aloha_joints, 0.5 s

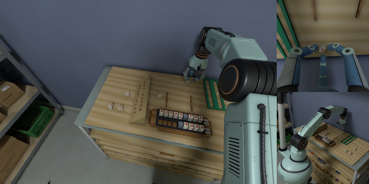R joints -2 46 52 0 73 -54, 638 26 954, 0 1 -100, 55 83 1, 31, tips 0 -24 147, 20 11 147, -20 12 146. Torso joints 248. Base. Camera 48 225 1489, 61 12 -78, 20 -98 0
[-0.038, 0.809, 0.904, 0.001, 1.270, -0.949, 0.22, 0.000, -0.024, 0.147, 0.020, 0.011, 0.147, -0.020, 0.012, 0.146, 0.248, 0.000, 0.000, 0.000]

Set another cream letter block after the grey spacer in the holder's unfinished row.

[-0.031, 0.925, 0.691, -0.001, 1.359, -1.037, 0.22, 0.000, -0.024, 0.147, 0.020, 0.011, 0.147, -0.020, 0.012, 0.146, 0.248, 0.000, 0.000, 0.000]
